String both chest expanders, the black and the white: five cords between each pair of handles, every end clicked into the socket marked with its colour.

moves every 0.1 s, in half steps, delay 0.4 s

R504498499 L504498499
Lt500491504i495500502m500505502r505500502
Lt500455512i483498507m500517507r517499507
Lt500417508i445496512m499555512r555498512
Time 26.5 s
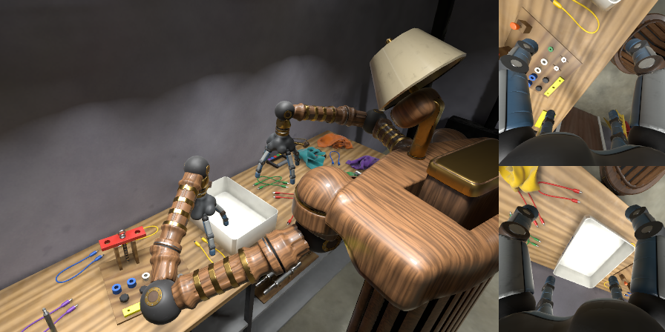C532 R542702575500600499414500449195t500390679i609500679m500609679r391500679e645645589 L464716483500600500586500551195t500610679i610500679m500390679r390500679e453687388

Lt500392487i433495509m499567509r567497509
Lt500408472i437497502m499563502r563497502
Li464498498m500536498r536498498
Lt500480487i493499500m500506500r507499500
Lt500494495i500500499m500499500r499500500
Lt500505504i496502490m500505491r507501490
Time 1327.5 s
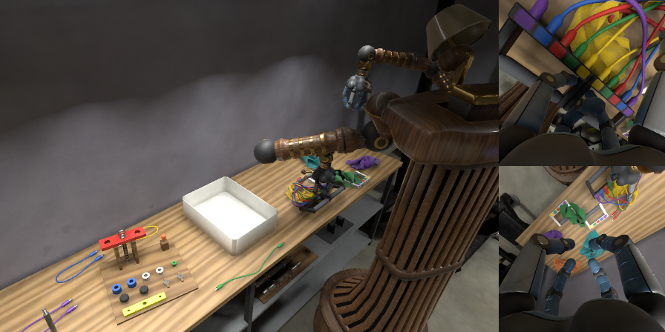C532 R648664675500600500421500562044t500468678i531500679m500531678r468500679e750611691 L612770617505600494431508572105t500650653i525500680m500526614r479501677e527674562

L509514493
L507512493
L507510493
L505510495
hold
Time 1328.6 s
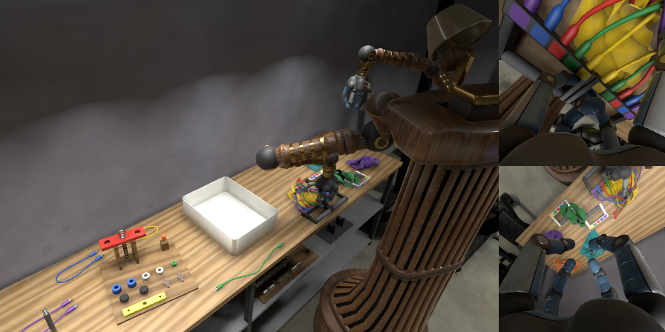C532 R648665675500600500421500562044t500468678i531500679m500531678r468500679e750611691 L617779612506600494431509572105t500650653i525501680m500526614r479502676e529680561

Li509500500r491499500
Li509499500r488499502
Lr489499503
Lr493499503
hold
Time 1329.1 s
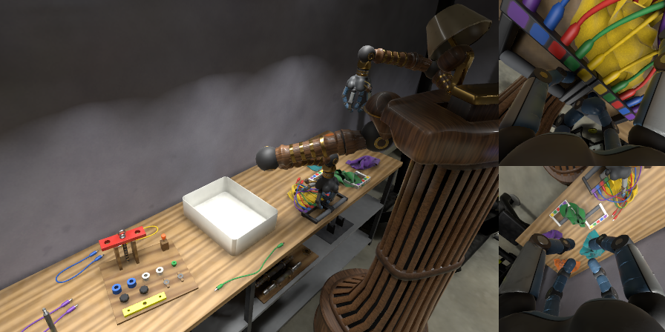C532 R648664675500600500421500562044t500468678i531500679m500531678r468500679e750611691 L617780612506600494431509572105t500650653i534501679m500526614r470502675e529681561

hold
L502490500
L502480500
L502472498
L504468499
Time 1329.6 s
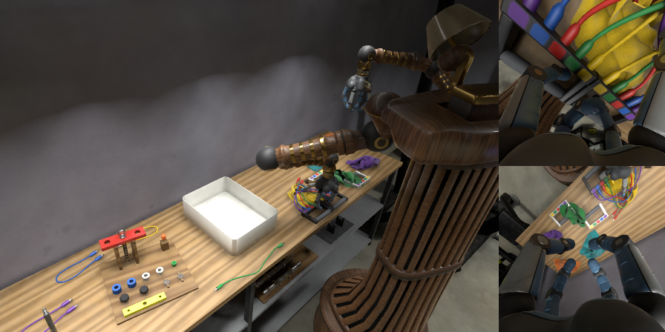C532 R648664675500600500421500562044t500468678i531500679m500531678r468500679e750611691 L617780612506600494431509572105t500650653i542500679m500526614r458500679e529681561

L502464502e496488501
L498458502
L495446509
L493436519
L489430524500500500500
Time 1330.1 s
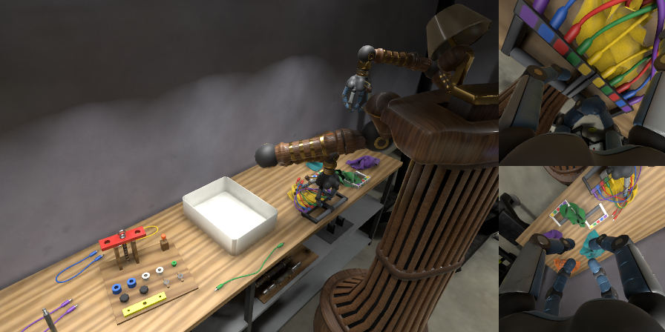C532 R648664675500600500421500562044t500468678i531500679m500531678r468500679e750611691 L617773612506600494431509572105t500650653i542500679m500526614r458500679e528677561

L487428524
L487432524
L489438522
L492454515
L495470509
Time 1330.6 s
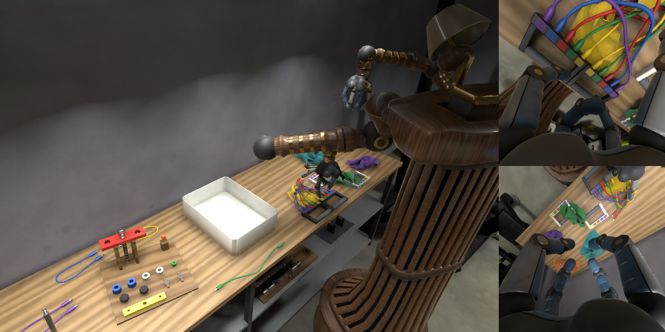C532 R648665675500600500421500562044t500468678i531500679m500531678r468500679e750611691 L614757616506600494431508572105t500650653i542500679m500526614r458500679e526669562

hold
L502496500
hold
hold
hold
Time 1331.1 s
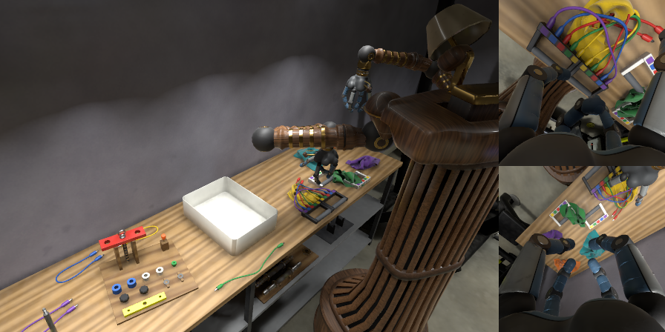C532 R648664675500600500421500562044t500468678i531500679m500531678r468500679e750611691 L611744621506600494431509572105t500650653i542500679m500526614r458500679e524659564

hold
hold
Li492500501r508500501
hold
Li491500500r509500500
Li493500499r508500499
Li495500499
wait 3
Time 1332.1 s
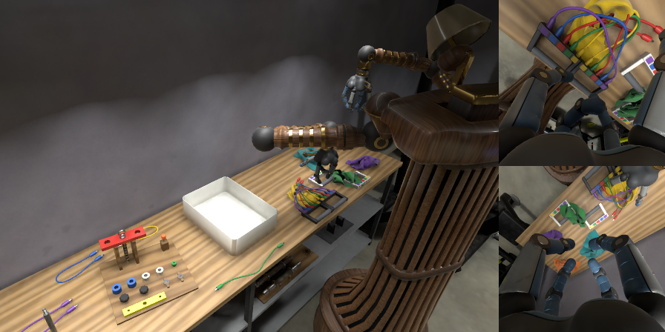C532 R648664675500600500421500562044t500468678i531500679m500531678r468500679e750611691 L611745621506600494431509572105t500650653i534500680m500526614r466500680e524659564

hold
L499500510500490502500
L497500523500482502500
L495502533503474504500
L494504539503468504500
L494502541503466504500
L492502542503464504500
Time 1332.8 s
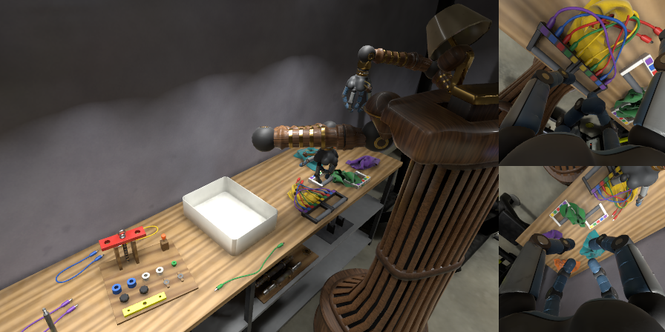C532 R648664675500600500421500562044t500468678i531500679m500531678r468500679e750611691 L611745622506600494428508569105t500650653i530500679m500526614r470500679e524659565

L492502542503464504500
L494504541503466504500
L494504543501466506500
L494504543501466504500
L496506543501466504500
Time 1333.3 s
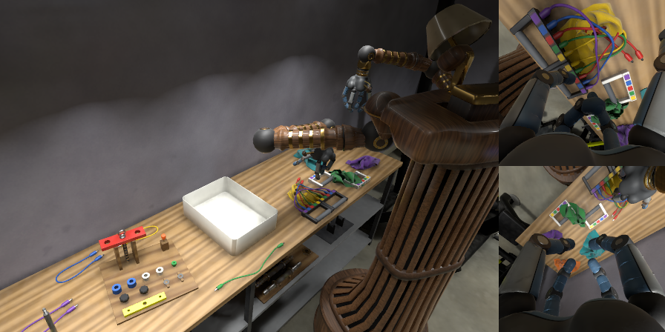C532 R648664675500600500421500562044t500468678i531500679m500531678r468500679e750611691 L608746633505600497411505545105t500650653i530500679m500526614r470500679e526663569

L499510545501466504500
L503516546498466502500
L507520547498466500500
L511524549496468499500
L516530550493468497500
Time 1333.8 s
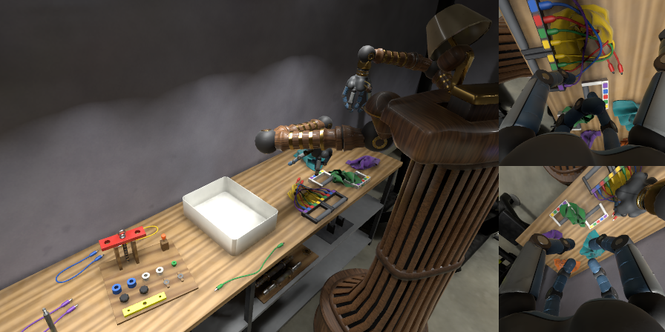C532 R648664675500600500421500562044t500468678i531500679m500531678r468500679e750611691 L606747645502600498401502513105t500650653i530500679m500526614r470500679e528668577

L516532552493466497500
L516534552493466497500
L518534550493468497500
L518534550492468497500
L518534552491468495500e535526543
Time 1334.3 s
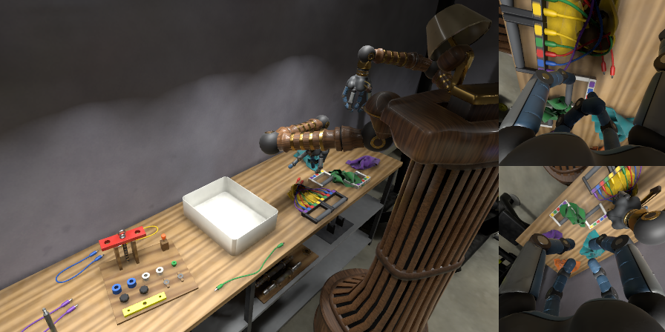C532 R648664675500600500421500562044t500468678i531500679m500531678r468500679e750611691 L608754659504600494402502480105t500650653i530500679m500526614r470500679e534676588

L516532550493468497500e532522538
L514524538496476499500e526520528
L510516525498484498500e517514518
L506506511
L502500502502498500500
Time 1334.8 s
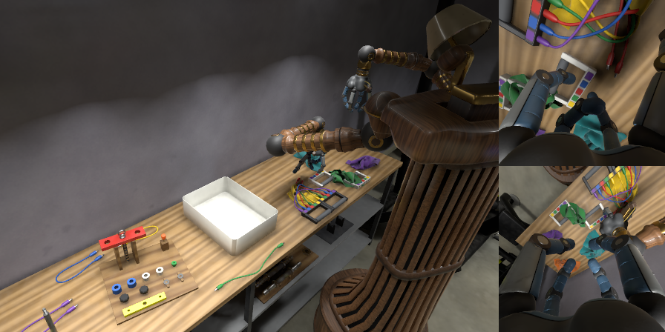C532 R648664675500600500421500562044t500468678i531500679m500531678r468500679e750611691 L612764674511599487414502450105t500650653i530500679m500526614r470500679e543685599

L502498498
hold
hold
hold
hold
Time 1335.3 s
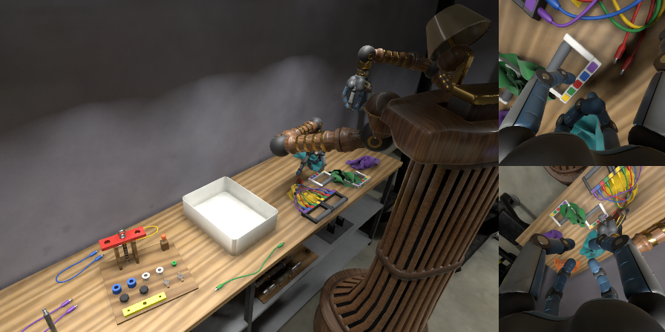C532 R648664675500600500421500562044t500468678i531500679m500531678r468500679e750611691 L614768680514598485421502438105t500650653i530500679m500526614r470500679e547688604

L508508499
L512518498
L514524498
L512526498
L510524497
L506522497
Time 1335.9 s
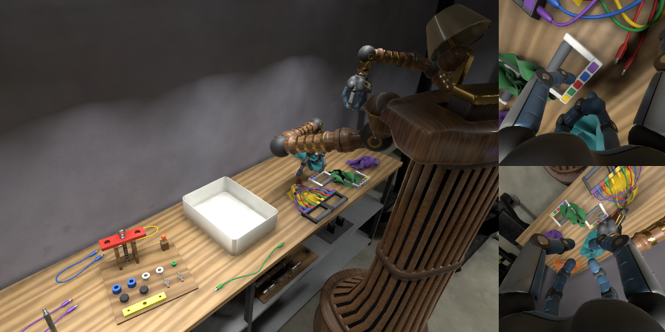C532 R648664675500600500421500562044t500468678i531500679m500531678r468500679e750611691 L615771680514598486421502438105t500650653i530500679m500526614r470500679e548689604

L502520498
L500518498
L502516500
L502512500
L502506498
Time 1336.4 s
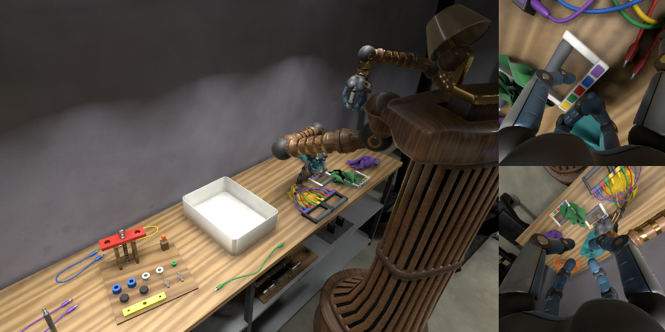C532 R648664675500600500421500562044t500468678i531500679m500531678r468500679e750611691 L617777680514598485421502438105t500650653i530500679m500526614r470500679e550693604

hold
Lr498500501
hold
Li492500500
Li488500497r499500501
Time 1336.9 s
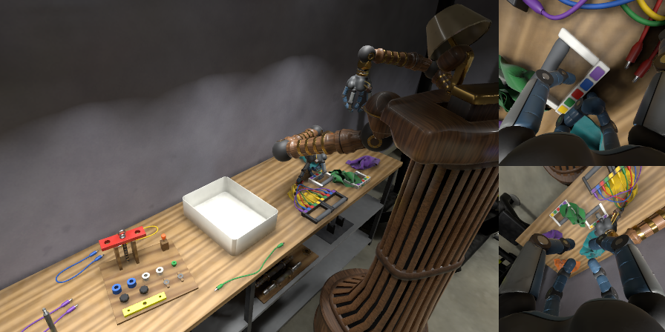C532 R648664675500600500421500562044t500468678i531500679m500531678r468500679e750611691 L616780680514598486421502438105t500650653i530500679m500526614r471500678e551694603

Li483500492r508500500
Li484500491
Li484500490
Li485500490
hold
Lr505500499
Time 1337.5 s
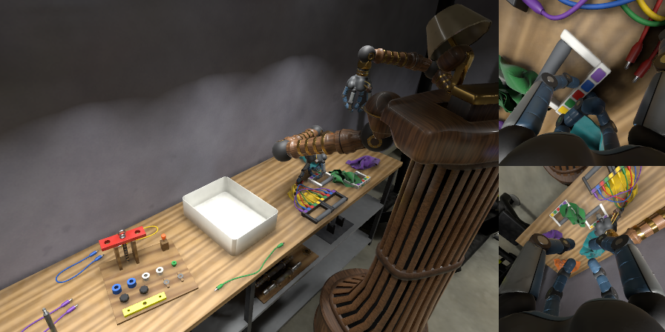C532 R648664675500600500421500562044t500468678i531500679m500531678r468500679e750611691 L616781680514598486421502438105t500650653i517500674m500526614r475500679e551694603

Li489501493
Lr506500498
L502502500500500500500i490500494
hold
hold
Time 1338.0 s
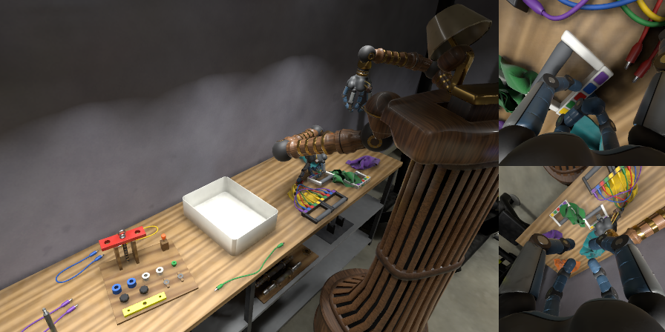C532 R648664675500600500421500562044t500468678i531500679m500531678r468500679e750611691 L616780680514598486421502438105t500650653i513500672m500526614r474500680e551694603

L502492498
L498478498500498500500e495486505
L482460503500492500500
L466450505500486500500i492500495r508500497
L455452509500474500500r509500496
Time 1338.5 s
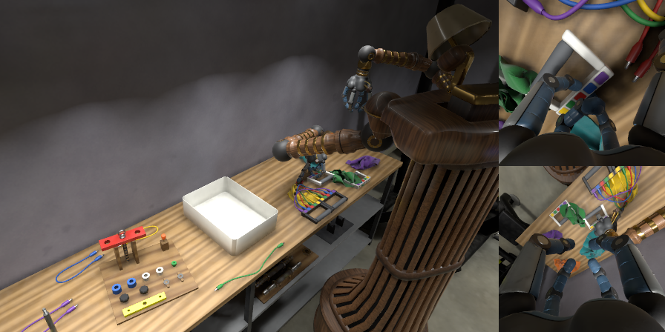C532 R648664675500600500421500562044t500468678i531500679m500531678r468500679e750611691 L616780680513598486421502438105t500650653i513500672m500526614r474500680e551694603

L449462512500464500500i493500496
L449472514500460500500
L451480513500460500500e487494482
L454482515500460500500
L456480515500460500500
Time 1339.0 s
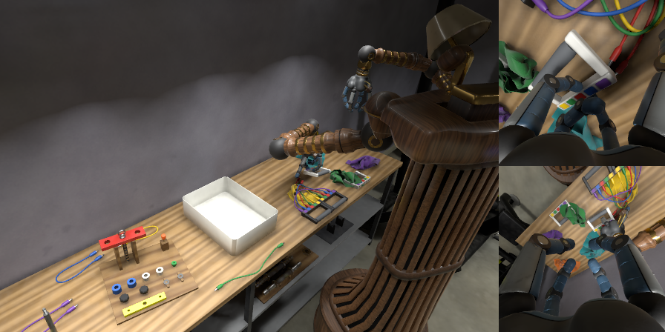C532 R648664675500600500421500562044t500468678i531500679m500531678r468500679e750611691 L608770682515598489432502426105t500650653i511500671m500526614r472500681e546690600

L457482512502460500500
L459484510502460500500
L465488507500460500500
L469490507500460500500e496502486
L474494504500460500500e496504486
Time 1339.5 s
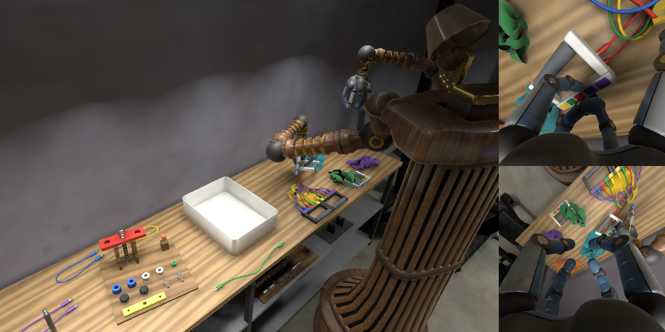C532 R648664675500600500421500562044t500468678i531500679m500531678r468500679e750611691 L593764687519598496470502405105t500650653i512500671m500526614r473500681e542690592

L478496501502460502500e498510484
L480496501502460502500e502514484
L480496501502460500500e502514486
L480498501500460500500e502514488
L480498499500460500500e502514488
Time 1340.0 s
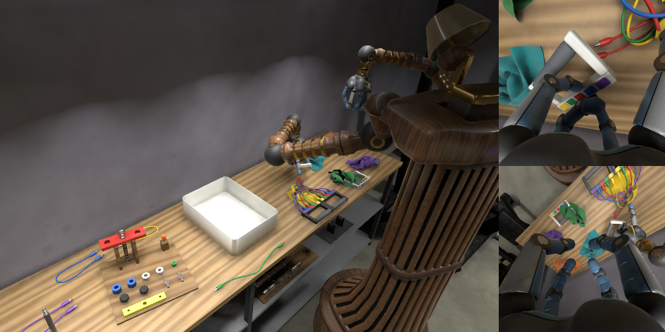C532 R648665675500600500421500562044t500468678i531500679m500531678r468500679e750611691 L585763689519598503505502400105t500650653i512500671m500526614r473500681e541691588

L482496501502460500500e504514487
L482496501502460500500e504514489
L480496499500460500500e505512491
L480498501500460500500e505512493
L480498503502460502500
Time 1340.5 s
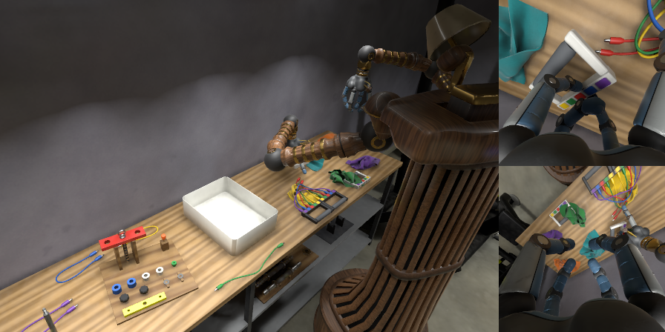C532 R648664675500600500421500562044t500468678i531500679m500531678r468500679e750611691 L578763690516598510543502410105t500650653i512500671m500526614r473500681e540695582

L482500501502460502500
L482500501500460500500
L482500505500460500500
L483502507500460500500e509510505
L482504505500460502500e509510505
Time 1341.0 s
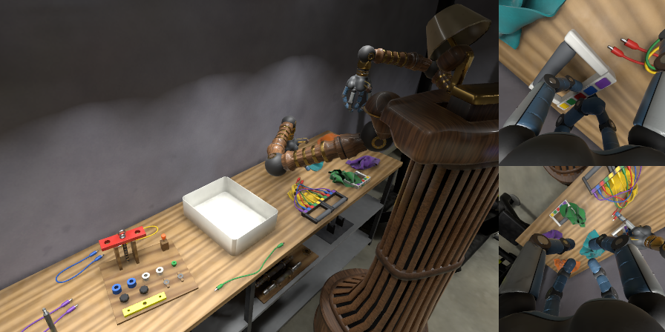C532 R648664675500600500421500562044t500468678i531500679m500531678r468500679e750611691 L571763691510598517577503436105t500650653i512500671m500526614r473500681e542700577

L481502505502460502500e511514504
L482502505502460500500e511514506
L482504505502458500500e511512508
L482504505500458502500
L482502505500460502500
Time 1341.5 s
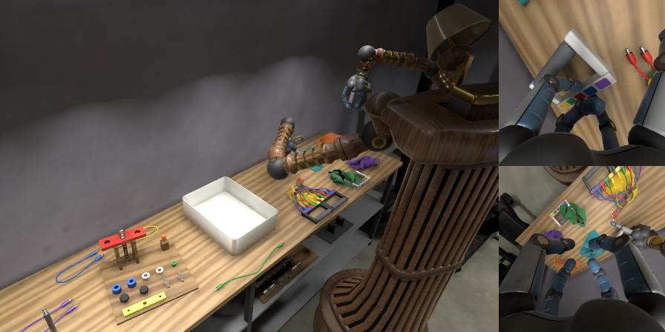C532 R648664675500600500421500562044t500468678i531500679m500531678r468500679e750611691 L566764692504598519594502467105t500650653i512500671m500526614r473500681e544703577

L483502507502460502500
L483504507502460502500
L482504505500460502500e511506519
L481504507500460500500e509502521
L477506511500460500500e512504525
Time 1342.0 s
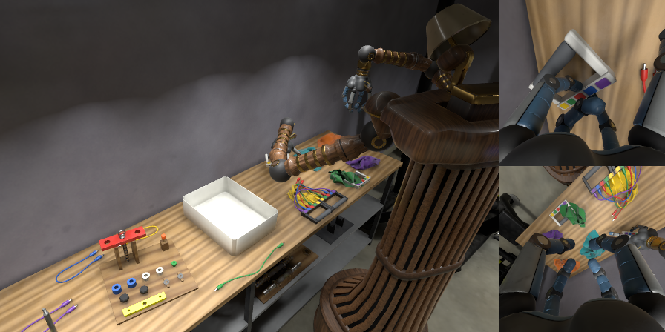C532 R648664675500600500421500562044t500468678i531500679m500531678r468500679e750611691 L560766694497598519600502507105t500650653i512500671m500526614r473500681e547707578

L476514516500460502500e514506528
L472518518502462502500e517506530
L476516518502468502500e514502528
L482510513500476502500
L491504505500488502500
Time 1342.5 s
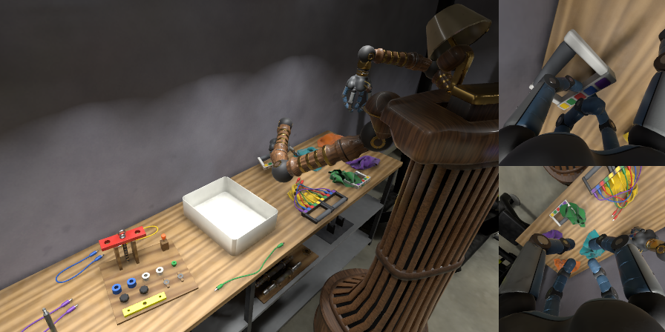C532 R648664675500600500421500562044t500468678i531500679m500531678r468500679e750611691 L553769697490598516589501545105t500650653i512500671m500526614r473500681e550710581

hold
L502496498502500502500
hold
hold
hold
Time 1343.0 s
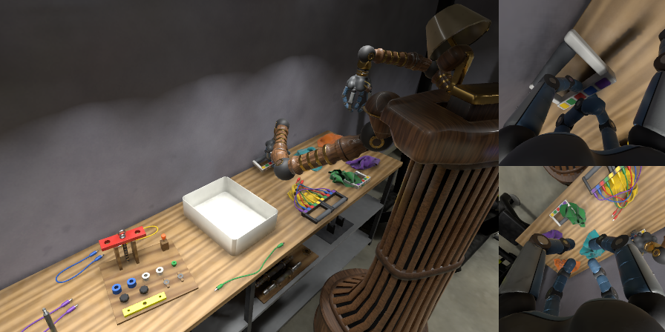C532 R648665675500600500421500562044t500468678i531500679m500531678r468500679e750611691 L548773701487598513577502564105t500650653i512500672m500526614r473500681e553710587

hold
L504500499
L504504499
L502508498
L502510498
L502512498
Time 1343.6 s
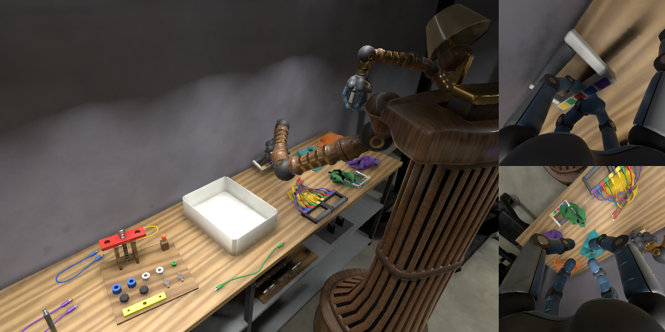C532 R648664675500600500421500562044t500468678i531500679m500531678r468500679e750611691 L548773701486598514577502564105t500650653i512500672m500526614r473500681e554711587

L504514499
L504514499498500500500
L502512500
L502508500
L502504498
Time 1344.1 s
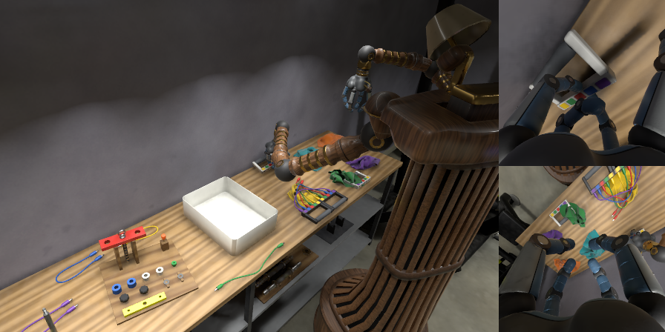C532 R648664675500600500421500562044t500468678i531500679m500531678r468500679e750611691 L548776701486598514577502564105t500650653i512500672m500526614r473500681e555712586

L502500498
hold
hold
Li508500500r493501499
Lr492502499
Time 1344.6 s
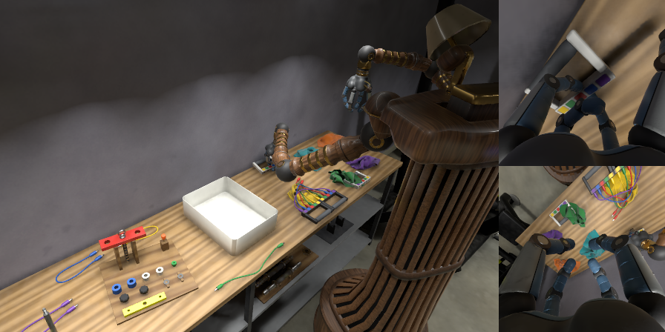C532 R648664675500600500421500562044t500468678i531500679m500531678r468500679e750611691 L548780701486598513577502564105t500650653i512501672m500526614r473499681e556713587

Li508500500
L504498497i508500500r497501499
Li513500505r502500499
Li510499506r504499499
Li504499504
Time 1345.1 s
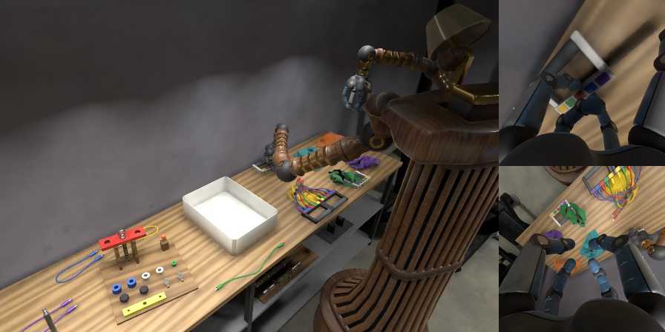C532 R648664675500600500421500562044t500468678i531500679m500531678r468500679e750611691 L548780701486598513577502564105t500650653i518501671m500526614r467501680e556713587

Li501499503r503499500
Li500500502
Lr501500500
hold
hold
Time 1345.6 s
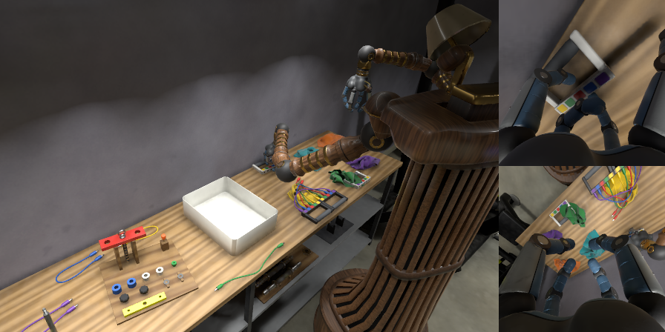C532 R648664675500600500421500562044t500468678i531500679m500531678r468500679e750611691 L548780701486598513577502564105t500650653i529500677m500526614r469500679e556713587

L495498495
L489498492e494492499
L485498494
L486496500
L489496506
L491496507
L493498507
L495498507
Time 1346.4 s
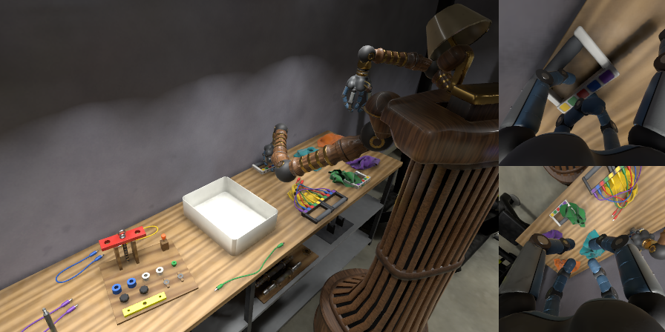C532 R648664675500600500421500562044t500468678i531500679m500531678r468500679e750611691 L546780700486598513577502564105t500650653i530500678m500526614r470500679e555712586

Lr502499500
Lr502498499
Lr503498499
hold
L502496498
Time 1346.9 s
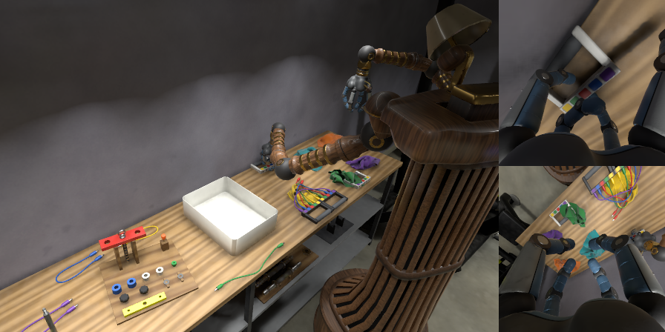C532 R648664675500600500421500562044t500468678i531500679m500531678r468500679e750611691 L543780702486598513577502564105t500650653i530500678m500526614r470500679e555711588

L505492495
L509486491
L509474493r501501499
L507464495r499501500
L507458495e489484506
L511456492e486484504
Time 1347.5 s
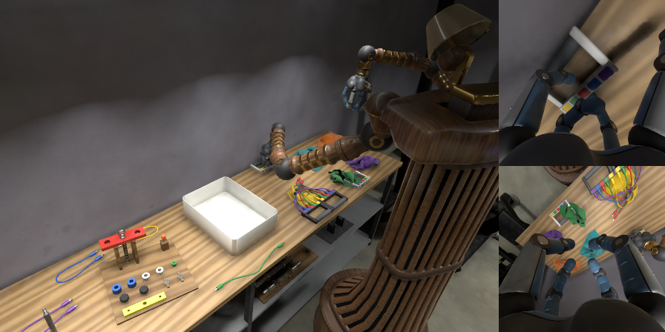C532 R648664675500600500421500562044t500468678i531500679m500531678r468500679e750611691 L543779702486598513577502564105t500650653i530500678m500526614r471499679e554711588

L514454486e490488499
L517454481e493492495
L518464483e496494499
L512476488
L507488493
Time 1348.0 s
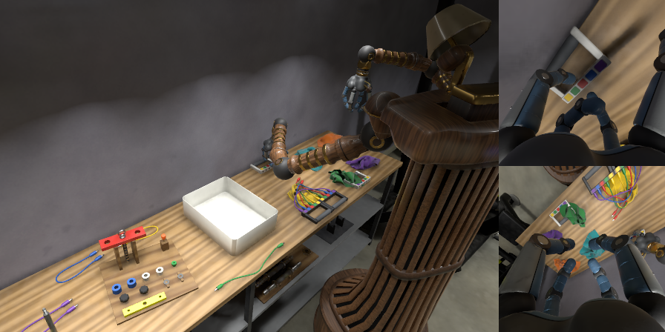C532 R648665675500600500421500562044t500468678i531500679m500531678r468500679e750611691 L545770700486598513577502564105t500650653i530500678m500526614r471500678e552709586

hold
hold
hold
hold
hold
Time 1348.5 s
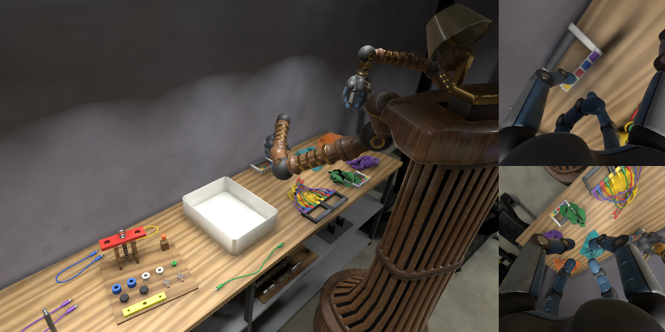C532 R648664675500600500421500562044t500468678i531500679m500531678r468500679e750611691 L548762697486598513577502564105t500650653i530500678m500526614r471500678e551708584

hold
B499496500
B494485500
B488471500
B484459500
B482452499
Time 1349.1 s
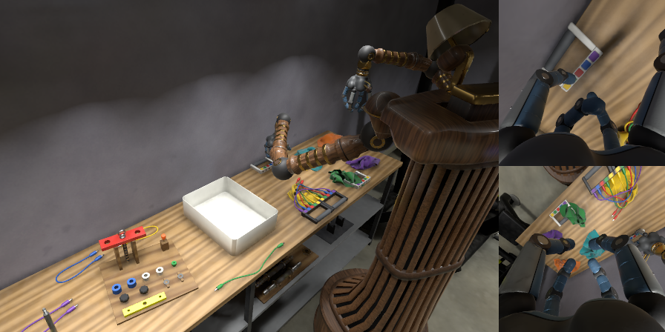C532 R648664675500600500421500562044t500468678i531500679m500531678r468500679e750611691 L548763697486598513577502564105t500650653i530500678m500526614r471500678e551708584

B481452499
B483458499
B488470500
B494485500
hold
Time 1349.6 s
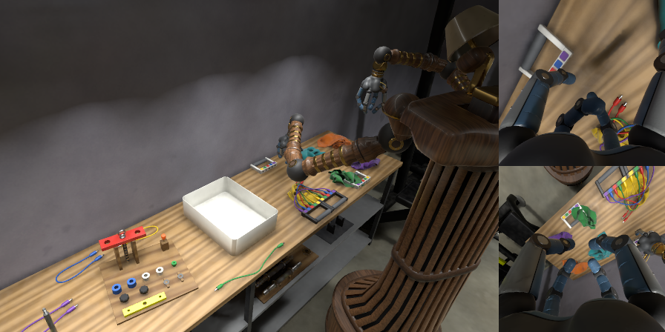C532 R670664673499600500422500562044t500468678i531500679m500531678r468500679e769611689 L570762695486598513577502564105t500650653i530500678m500526614r471500678e569708583

hold
hold
hold
hold
hold
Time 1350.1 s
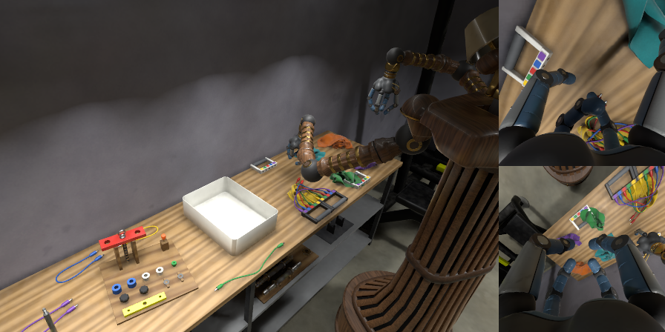C532 R681665672499600500422500562044t500468678i531500679m500531678r468500679e783611688 L581763694486598513577503564105t500650653i530500678m500526614r471500678e584708582

hold
hold
hold
R502498500 L501496496500502500500
R505492509 L506492487498510500500
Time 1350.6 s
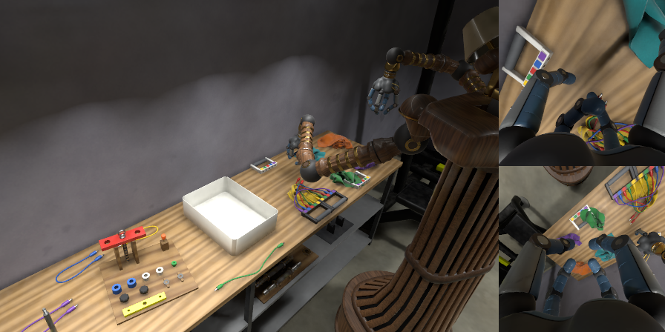C532 R682664672499600500422500562044t500468678i531500679m500531678r468500679e783611688 L581762694486598513577502564105t500650653i530500678m500526614r471500678e583708582

R507486521 L508488475498518500500
R505480536 L510484460496528499500
R503474548 L511482452494536499500e481490468
R502472554 L511482450492540499500e477484469
R504472554 L512482448492540497500e479484469
